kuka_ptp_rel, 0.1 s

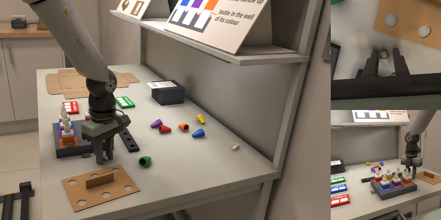R joints 27 26 33 129 -27 31 86, 422 11 13, 0 0 -100, -86 -51 0, 25. Torso joints 468. Base. Camera 292 -695 465, 37 84 -39, 92 -38 5

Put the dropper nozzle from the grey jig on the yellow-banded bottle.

PTP_REL {A1 -0.93, A2 -1.18, A3 -0.20, A4 0.23, A5 -0.15, A6 0.50, A7 0.92}
